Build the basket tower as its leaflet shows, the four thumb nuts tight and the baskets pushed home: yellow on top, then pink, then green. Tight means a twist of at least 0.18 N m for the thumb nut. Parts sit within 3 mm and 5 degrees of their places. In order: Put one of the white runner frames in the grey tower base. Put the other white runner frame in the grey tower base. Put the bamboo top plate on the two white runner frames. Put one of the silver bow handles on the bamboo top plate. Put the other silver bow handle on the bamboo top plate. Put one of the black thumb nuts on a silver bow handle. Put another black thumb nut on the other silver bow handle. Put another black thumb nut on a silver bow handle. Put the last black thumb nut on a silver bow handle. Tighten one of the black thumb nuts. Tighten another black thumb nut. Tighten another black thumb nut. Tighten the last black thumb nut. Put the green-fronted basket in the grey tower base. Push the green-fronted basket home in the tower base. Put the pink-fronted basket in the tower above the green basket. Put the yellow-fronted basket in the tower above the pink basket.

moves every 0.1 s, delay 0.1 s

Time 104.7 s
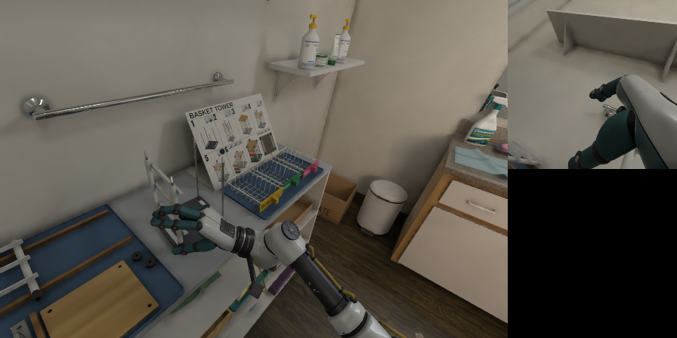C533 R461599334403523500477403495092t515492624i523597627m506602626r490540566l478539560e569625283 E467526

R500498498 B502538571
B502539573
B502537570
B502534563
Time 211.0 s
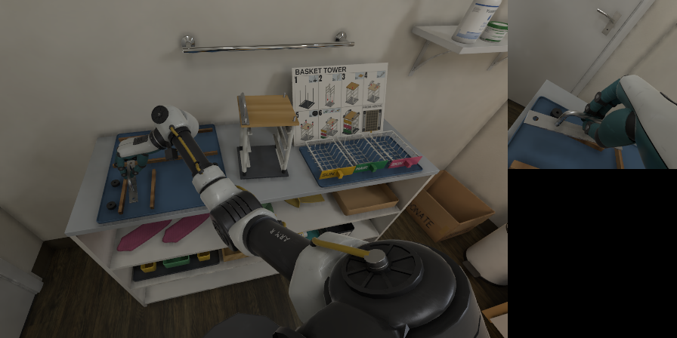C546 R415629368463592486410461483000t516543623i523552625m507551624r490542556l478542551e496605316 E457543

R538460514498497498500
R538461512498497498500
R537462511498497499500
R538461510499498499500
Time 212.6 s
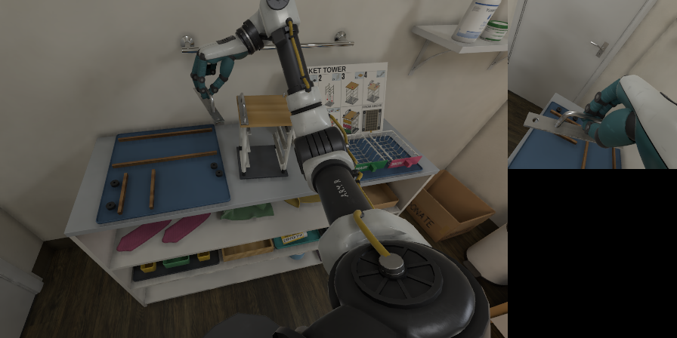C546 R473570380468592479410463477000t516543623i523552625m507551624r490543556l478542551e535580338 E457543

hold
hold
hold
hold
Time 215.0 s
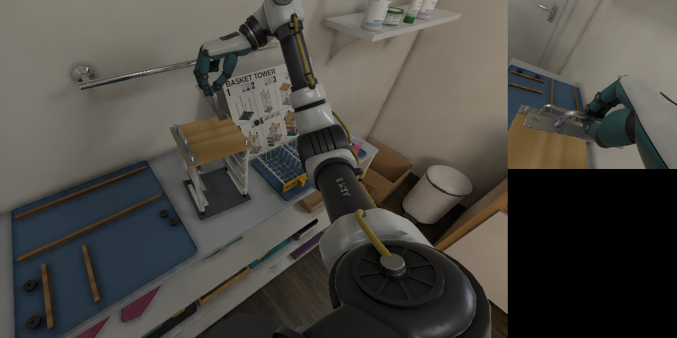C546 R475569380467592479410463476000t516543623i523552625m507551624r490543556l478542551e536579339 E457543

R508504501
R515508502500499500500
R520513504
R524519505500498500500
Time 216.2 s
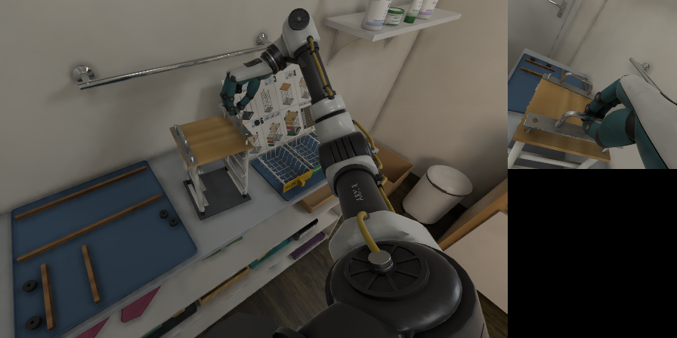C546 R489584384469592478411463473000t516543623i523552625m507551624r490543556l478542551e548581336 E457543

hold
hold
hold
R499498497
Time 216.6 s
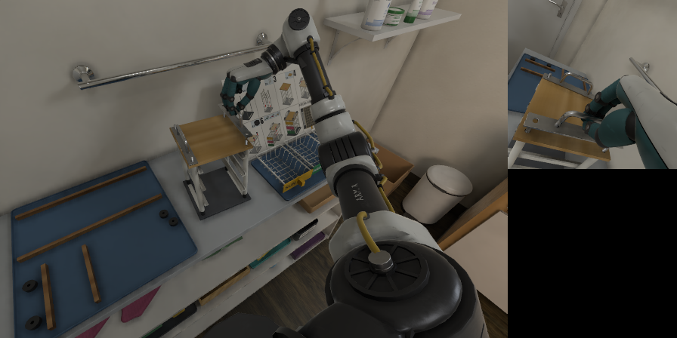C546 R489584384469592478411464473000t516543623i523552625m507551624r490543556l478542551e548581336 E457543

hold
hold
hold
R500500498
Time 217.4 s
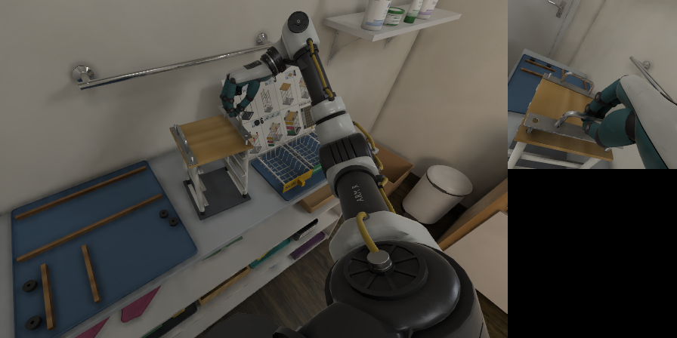C546 R488585383469592476411463475000t516543623i523552625m507551624r490543556l478542551e549582335 E457543

R500502498
hold
hold
hold
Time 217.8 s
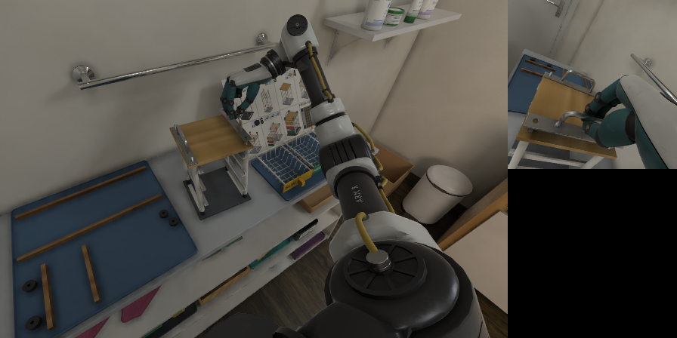C546 R488587383469592475410463476000t516543623i523552625m507551624r490543556l478542551e549582335 E457543

hold
R500498498500501499500
hold
R500499498
hold
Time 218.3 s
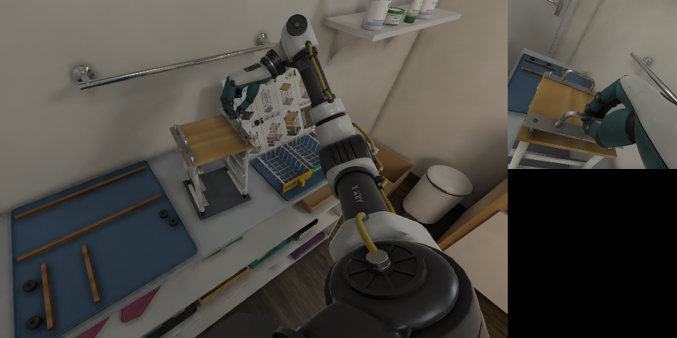C546 R488587383470592475410464477000t516543623i523552625m507551624r490543556l478542551e549582335 E457543

R500500499
R500502499
R499503498
R500504498
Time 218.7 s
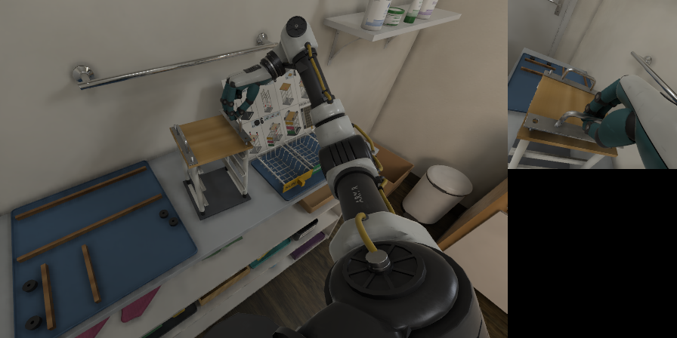C546 R488588383470592475410464477000t516543623i523552625m507551624r490543556l478542551e549583335 E457543

R500503498
R500503498
R500503498
R500504498
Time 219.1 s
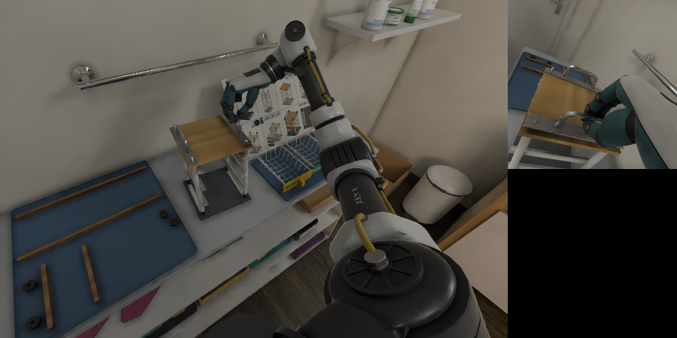C546 R488590383470592475410464477000t516543623i523552625m507551624r490543556l478542551e549584335 E457543

R500503498
R500502498
hold
hold
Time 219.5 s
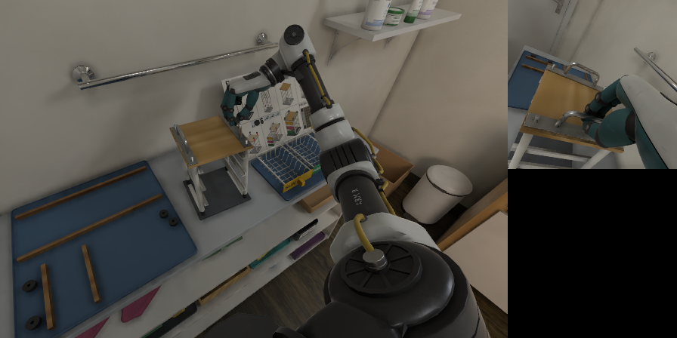C546 R488592383470592475410464477000t516543623i523552625m507550624r490543556l478542551e549584334 E457543

hold
Rt500505498i500498499m499498499r500500501
Rt500497500i500504500m500505500r500499504l500499501
Rt499488501i501511500m500513501r500498508l500499504
Rt499484502i501513501m500515501r500499506l501498505
Ri500510501r500499503
Rr500500502
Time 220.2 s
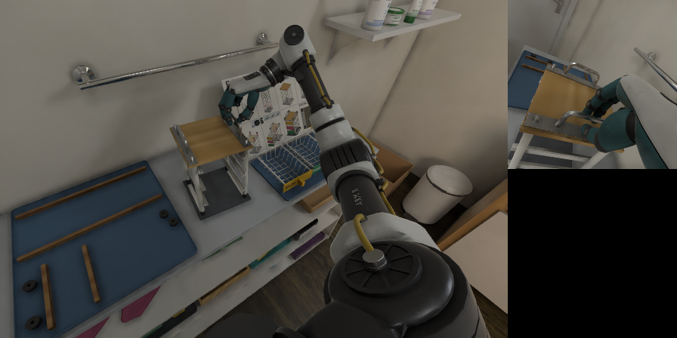C546 R488592383470592475410464477012t515534624i524561625m506561625r490541562l478540554e550584334 E457543

Rt500498500l500500502
Rr500500502
Rr500500502l500500502
Rl500500502
R500497499r500499501
R501494499
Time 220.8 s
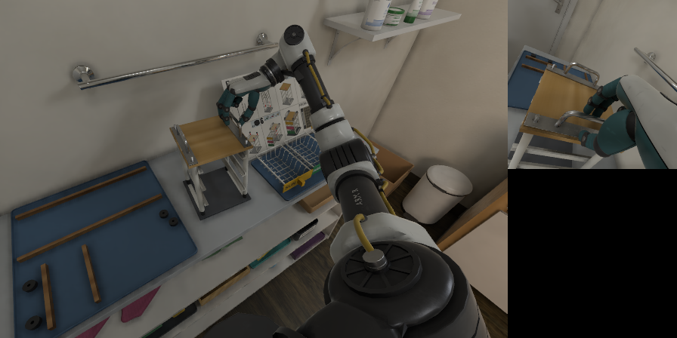C546 R488592383470592475410464477023t515528625i523566626m506566625r490541566l478540558e549584334 E457543

R503489500l501499501
R505484502
R506481503
R506480503
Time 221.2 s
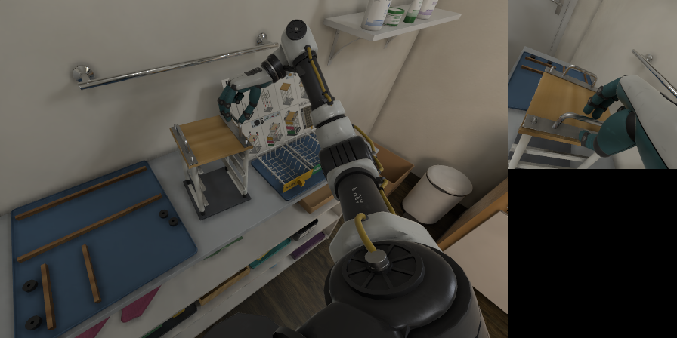C546 R490589384470592475410464477023t515528625i523566626m506566625r490540566l479539560e549583335 E457543

R505482502
R503487501
R502492500
hold
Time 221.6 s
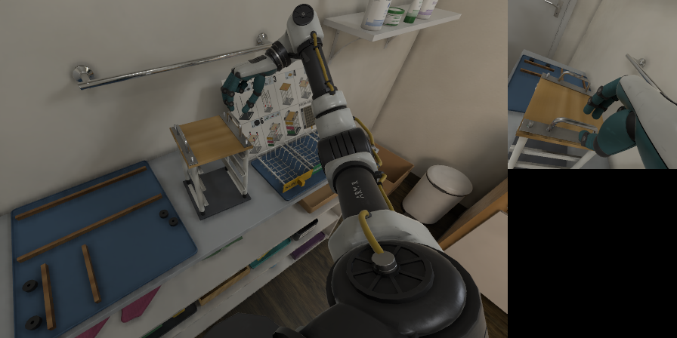C546 R492582386470592475410464477023t515528625i523566626m506566625r490540566l479539560e547579337 E457543

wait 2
Rt500499500i500503500m500499500
Rt500490502i499512502m499492494
Rt500477502i497526502m499481478
Rt500467499i493532499m500480462
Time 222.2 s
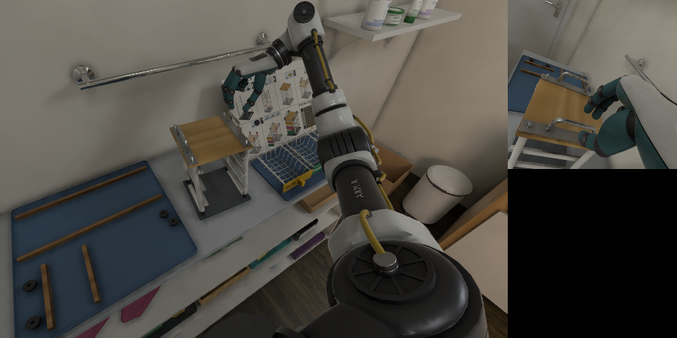C546 R492582386470592475410464477026t515525625i523570626m506564624r490540566l479539560e547579337 E457543

Rt500470497i493527496m500486462
Ri497515496m501495475
Ri498506498
Rm500500494
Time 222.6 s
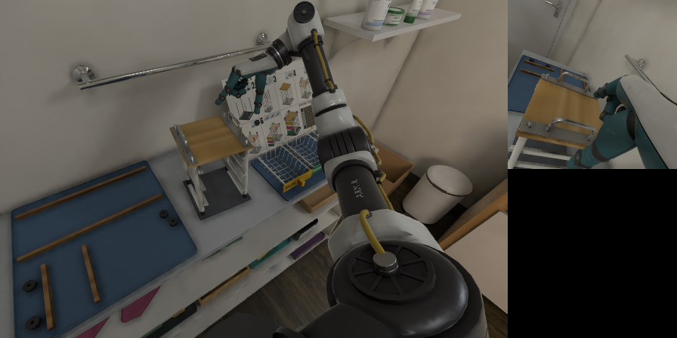C546 R492582386470592475410464477068t515490624i516604624m506543581r490540566l479539560e547579337 E457543

Rm500501496
R500496497t500515501i499489501
R501493497502499500500t500516501
R501488496505499500500t500514501i499487501
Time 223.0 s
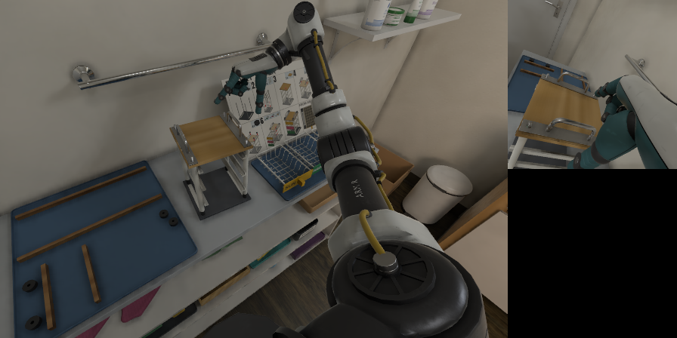C546 R492581386470592475410464477067t515491624i516603625m506544575r490540566l479539560e547579337 E457543

R502484494508499500500t500511500i500488500
R502481493510498500500t500513500i500487500
R502480494511498500500t500513500i500489500
R501483495509498499500t500511500i500488500
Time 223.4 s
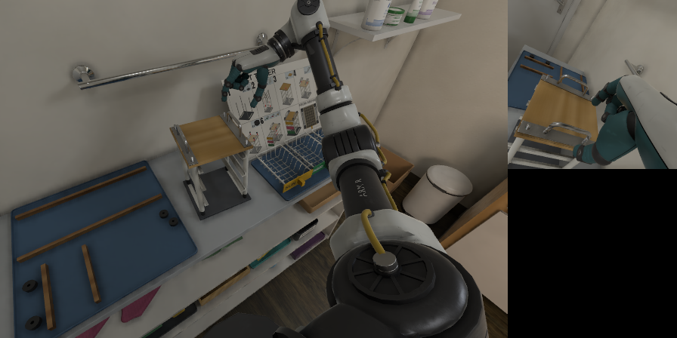C546 R493576385470594484410467471040t515510625i515585625m506544575r490540566l479539560e549577337 E457543

R501488497506499499500t500501500i500496500m500500499l500500499
R500493498504499500500t501505499i501492499m500500497r500501498l500500498
R500496498t500498500i500499500m500499500r499500500l500501500
Rt500503499i500495499m500499500r500500499l500501500
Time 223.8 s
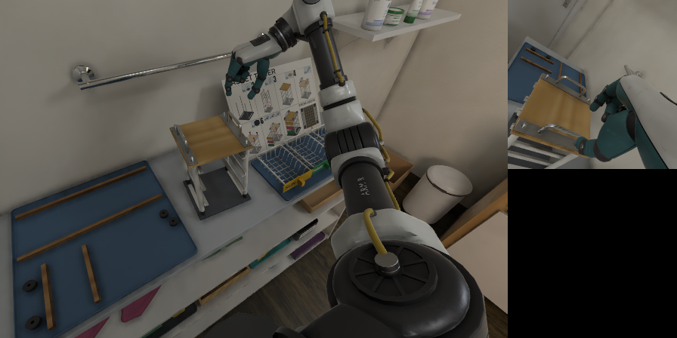C546 R493572385471596493410471467027t515518624i515575625m506544574r490540566l479539559e550576337 E457543

Rt500501500i499500500m500500501r500500501l500500501
Rt500504500i500497500
Rt500499500i500501500
Rt500504500i500496500r500500499l500500499 B499502506
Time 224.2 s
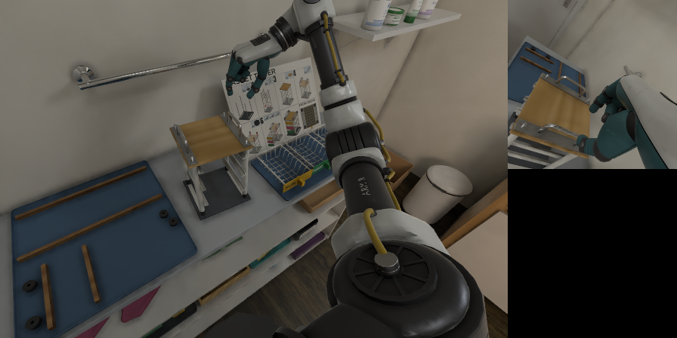C546 R493572385471596493411471466021t515521624i515572625m506543574r490540566l479539560e550576337 E457543

Rt500499500i500501500r499500500l501500500 B498505518
Rl501500500 B497508531
Rr500500501l500500501 B495512542
B493515552
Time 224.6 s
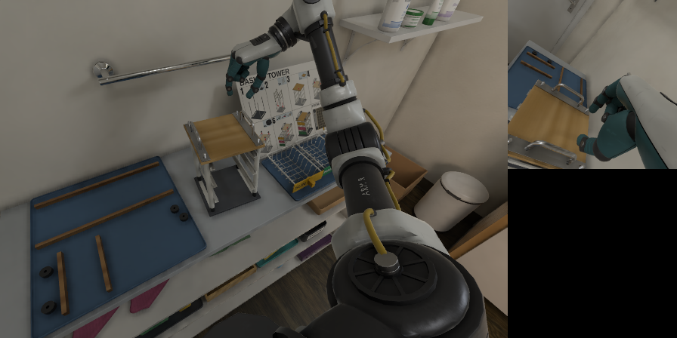C546 R492572384471595493411470466022t515521624i515573625m506544574r490540566l479539559e552576336 E457543

B492517561
B492518568
B491519572
B491520575
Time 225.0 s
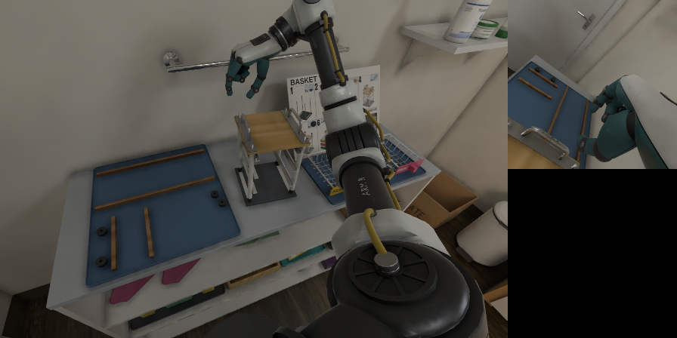C546 R493572384471596493411471466023t515520624i515573625m506544574r490540566l478539560e554576337 E457543

B491520574
B491519573
B491518568
B492517562
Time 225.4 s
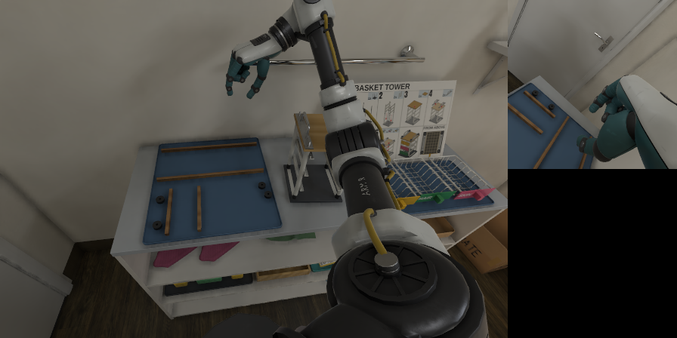C546 R493572384471596493411471466023t515520624i515573625m506544574r490540566l478539560e554576337 E457543

B493515554
B495511543
B497509533
B498505520
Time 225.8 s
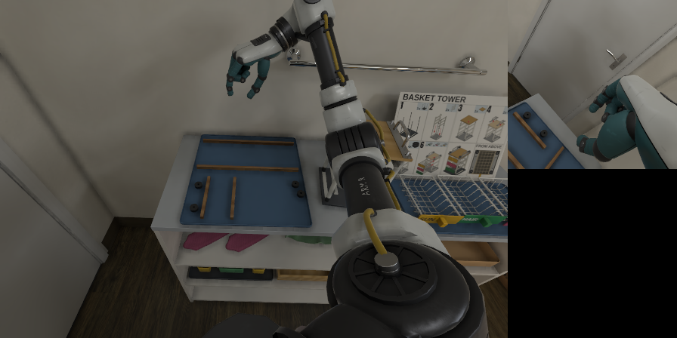C546 R493572385471596493411471466023t515521624i515573625m506544574r490540566l478539560e552576337 E457543

hold
hold
hold
hold
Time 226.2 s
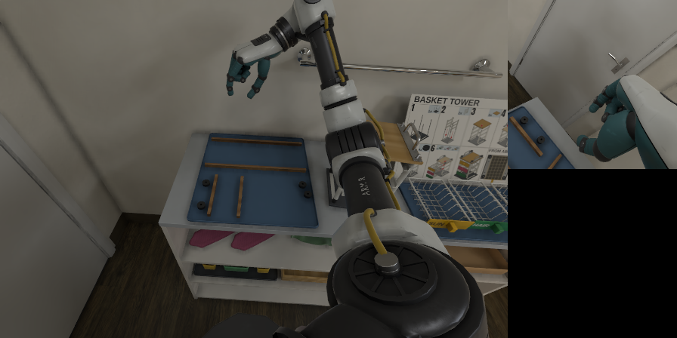C546 R493572385471596493411471466023t515521624i515573625m506544574r490540566l478539560e550576337 E457543

hold
R497503497501499500500
R495510497503497500500
R491521497505495500500
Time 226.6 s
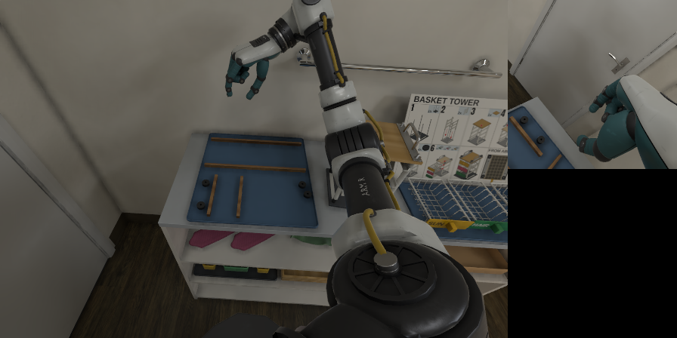C546 R492573384471596494411471465023t515520624i515573625m506544574r490540566l478539560e550576337 E457543

R487530496507493499500
R483540495508490500500
R481545494510489500500
R481548494510489501500
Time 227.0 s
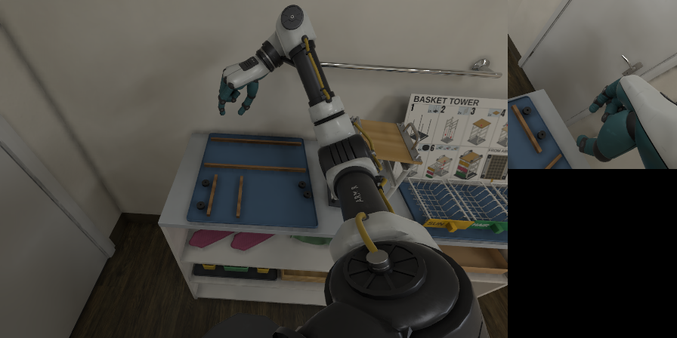C546 R487587384472596500416475452023t515520624i515573625m506544574r490540566l478539560e548582335 E457543

R482547494511489501500
R482548493511489502500
R483549492511489502500
R483550491511489503500
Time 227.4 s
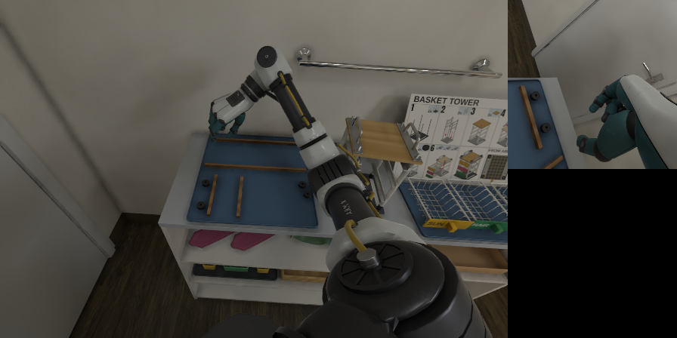C546 R479608382469595510425482437023t515520624i515573625m506544574r490540566l478539560e545593331 E457543

R484550491512489503500
R485551491512489503500
R486550492512490502500
R487545492511491502500
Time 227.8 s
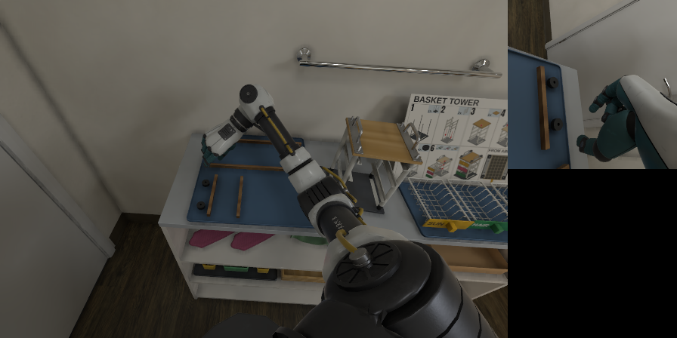C546 R472629379463591519436491423023t515520624i515573625m506544574r490540566l478539560e541604325 E457543

R489539492510492502500
R493527494508494502500
R496516496505496501500
R498507497
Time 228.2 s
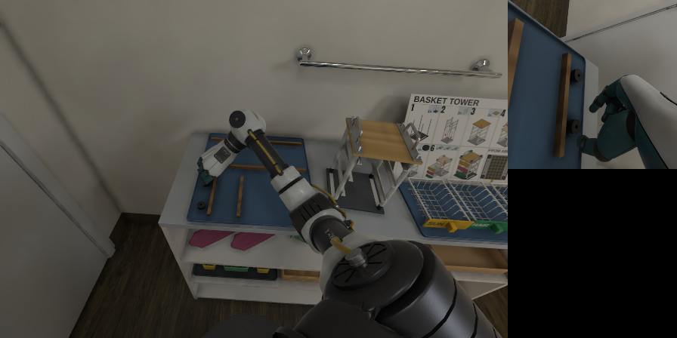C546 R468644378458587527445499417023t515520624i515573625m506544574r490540566l478539560e537612319 E457543

R499502498501500500500
hold
hold
R500497499
hold
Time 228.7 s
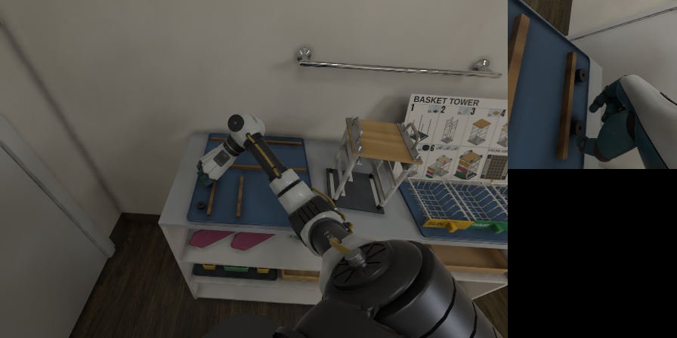C546 R468645377458587527445500416023t515520624i515573625m506544574r490540566l478539560e537613318 E457543

hold
R500497499
hold
hold
R500498499
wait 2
R498502500
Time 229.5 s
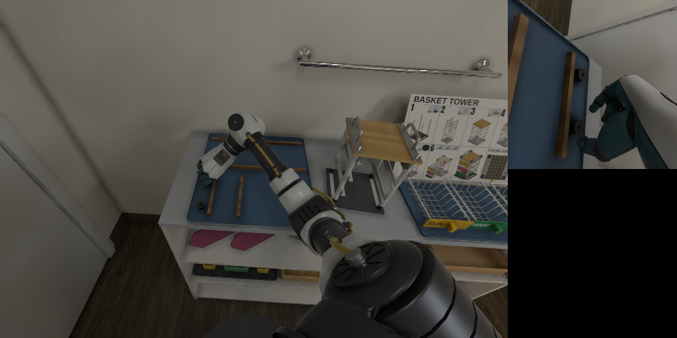C546 R468645378458587527445500416023t515520624i515573625m506544574r490540566l478539560e537612318 E457543

R495506501
R493512503
R492515504
R493513503
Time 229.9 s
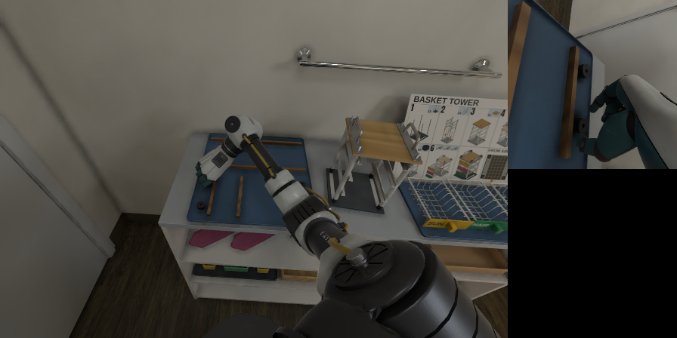C546 R466649379458587527445500416023t515520624i515573625m506544574r490540566l478539560e533613318 E457543

R495508502
R498503500
R499499499
hold
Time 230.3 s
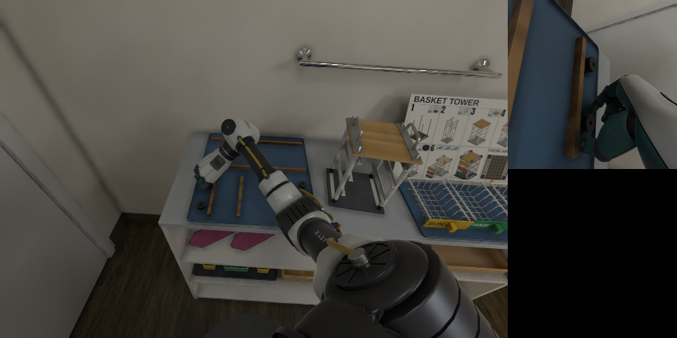C546 R464653380458587527445500416023t515521624i515573625m506544574r490540566l478539560e529613318 E457543

Rt500506500i500495500
Rt500512500i500489500
hold
Rt500502500i500498500r500500499l500500499
Rt501505498i501495498m500500498r500500497l500500498
